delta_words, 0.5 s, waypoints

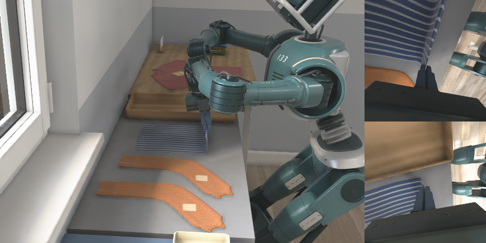R 108 615 1716, 20 98 -1, 98 -20 -4, 2. L 98 614 1503, 19 98 1, 98 -19 -3, 2. Base. Camera 1461, 1 37 93, 100 -3 0

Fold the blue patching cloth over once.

R left 78 down 37 away 3 tipright 12 close 2 L left 78 down 37 away 3 tipright 12 close 2 B500500500
